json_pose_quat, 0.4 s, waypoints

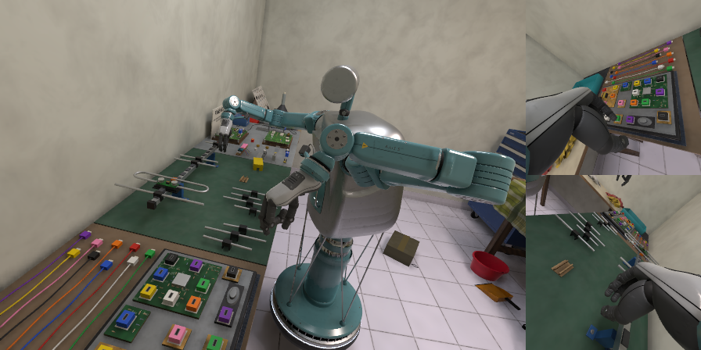R 549 -285 896, 1 -1 -100, 25 97 -1, 17, tips 15 31 124, 24 63 126, 7 63 126. L 385 471 1017, 0 0 -100, -86 -50 0, 21, tips 15 -22 124, 15 -72 125, 7 -43 74. Base. Camera 490 955 1376, -11 -89 -44, -99 5 14
{"right": {"position": [0.549, -0.285, 0.896], "rotation": [0.003, 0.125, 0.992, -0.003], "gripper": 0.017, "thumb": [0.015, 0.031, 0.124], "index": [0.024, 0.063, 0.126], "middle": [0.007, 0.063, 0.126]}, "left": {"position": [0.385, 0.471, 1.017], "rotation": [0.000, -0.867, 0.499, 0.000], "gripper": 0.021, "thumb": [0.015, -0.022, 0.124], "index": [0.015, -0.072, 0.125], "middle": [0.007, -0.043, 0.074]}, "base": [0.000, 0.000, 0.000]}

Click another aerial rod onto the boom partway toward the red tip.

{"right": {"position": [0.494, -0.146, 0.878], "rotation": [0.002, 0.125, 0.992, 0.000]}, "left": {"position": [0.385, 0.471, 1.016], "index": [0.015, -0.072, 0.126]}}
